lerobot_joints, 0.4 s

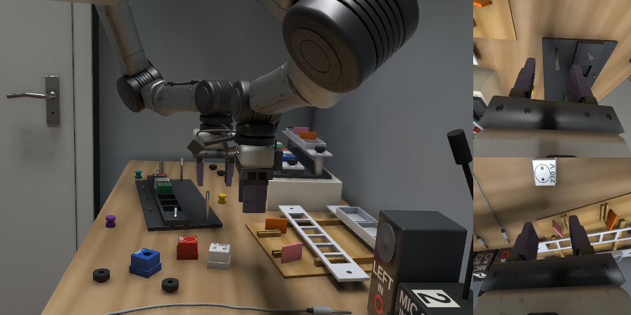R joints 45 43 -99 120 39 -76 -79, 287 -159 121, 2 0 -100, 24 97 0, 49. L joints 19 21 -71 110 25 -97 -29, 278 32 110, 0 0 -100, -98 20 0, 49. Torso joints 553. Camera -14 -864 362, 35 91 -21, 94 -34 6
{"right_j1.pos": 45.2, "right_j2.pos": 42.7, "right_j3.pos": -99.2, "right_j4.pos": 119.9, "right_j5.pos": 39.1, "right_j6.pos": -75.5, "right_j7.pos": -79.0, "right_grip.pos": 52, "left_j1.pos": 19.4, "left_j2.pos": 20.9, "left_j3.pos": -70.7, "left_j4.pos": 110.4, "left_j5.pos": 25.2, "left_j6.pos": -96.5, "left_j7.pos": -28.8, "left_grip.pos": 52, "t1.pos": 552.8}

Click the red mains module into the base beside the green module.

{"right_j1.pos": 45.7, "right_j2.pos": 54.1, "right_j3.pos": -96.9, "right_j4.pos": 119.4, "right_j5.pos": 43.7, "right_j6.pos": -68.7, "right_j7.pos": -81.5, "right_grip.pos": 52, "left_j1.pos": 16.0, "left_j2.pos": 8.7, "left_j3.pos": -77.7, "left_j4.pos": 104.2, "left_j5.pos": 17.5, "left_j6.pos": -98.8, "left_j7.pos": -22.7, "left_grip.pos": 52, "t1.pos": 552.8}
